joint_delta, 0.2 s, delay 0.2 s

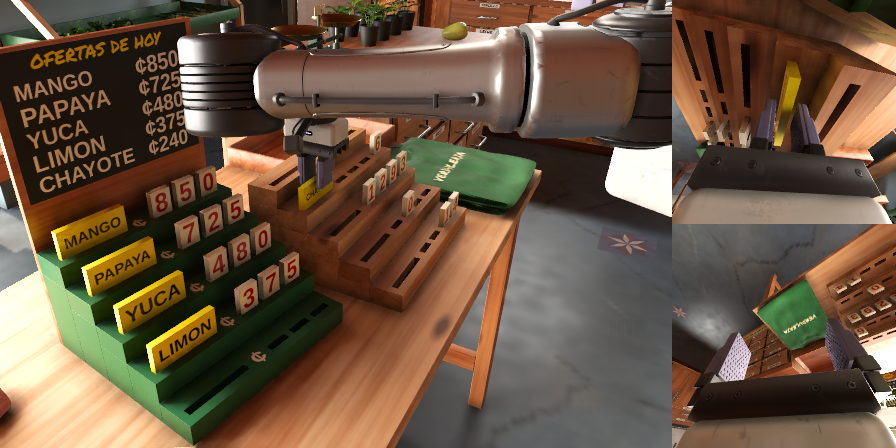R joints 121 63 -96 130 -65 98 -113, 359 -269 429, 0 0 -100, 0 100 0, 94. L joints 85 45 -99 101 84 -78 -10, 524 228 171, 0 0 -100, 92 40 0, 22. Torso joints 465. Camera -179 747 573, 68 -54 -49, -62 -78 1

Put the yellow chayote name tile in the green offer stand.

L496499499499495504500478
